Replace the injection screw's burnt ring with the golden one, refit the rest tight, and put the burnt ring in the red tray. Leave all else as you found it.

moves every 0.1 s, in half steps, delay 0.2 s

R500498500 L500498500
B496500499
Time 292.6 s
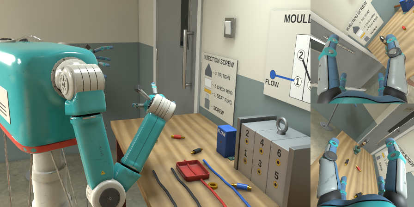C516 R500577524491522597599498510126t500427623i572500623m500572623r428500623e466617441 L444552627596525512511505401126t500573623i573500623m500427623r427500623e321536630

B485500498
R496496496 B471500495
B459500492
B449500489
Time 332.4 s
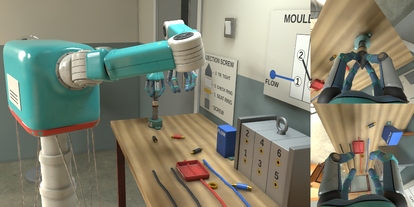C516 R525562525515596475585475453050t500468623i532500623m500532623r468500623e522522467 L501590612500600500456500590017t500516621i515500622m500485621r485500622e436548642

L498496500500478500500t500503500i503500500m500497500r497500500
L498498500500492500500t500507501i507500500m500493501r492500501
Li509500501m500491502r491500501
Lt500505501i507500501r494500501
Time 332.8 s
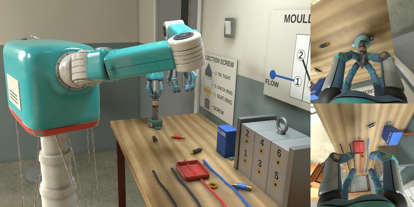C516 R525562525515596475584475453050t500468623i532500623m500532623r468500623e522522467 L501589612500600500437500577026t500520621i519500622m500481622r481500622e436548642

L498498498500504500500t500503501m500496501
L498498498500514500500m500499500
L498496498500530500500
L500496500500560498500
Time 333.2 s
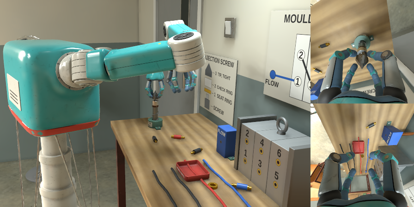C516 R525562525515596475585475453050t500468623i532500623m500532623r468500623e522522467 L501589612500600500440500580038t500525623i526500623m500474623r475500623e436548642

L500496500500588498500r499500500
L498496498500600500500e500498500
L498498498502602500500
L498498498502602500500
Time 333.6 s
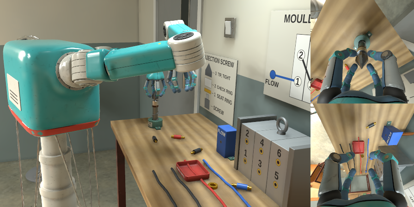C516 R525562525515596475585475453050t500468623i532500623m500532623r468500623e522522467 L501589612500600500493500600038t500525623i526500623m500475623r475500623e436547642

L498496500500602498500
L498498498500600500500
L498498498500600500500
L500496498500602500500
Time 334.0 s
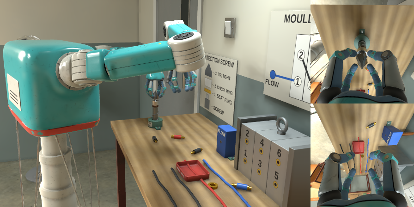C516 R525562525515596475585475453050t500468623i532500623m500532623r468500623e522522467 L501589612500600500563500578038t500525623i526500623m500475623r474500623e436545643

L498496500500602498500
L498498500500602498500
L498498498500602500500
L498496498502602500500
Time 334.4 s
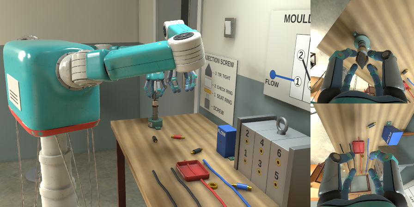C516 R525562525515596475585475453050t500468623i532500623m500532623r468500623e522522467 L501589612500600500599500514038t500525623i526500623m500475623r474500623e436543643

L500496498502602498500t500497500i497500500m500504500r504500500
L500496500500602498500t500489500i489500500m500511500r511500500e500502500
L498498500500594500500t500489500m500511500r511500500
L498498498500560500500t500490500i488500500m500511500r509500500
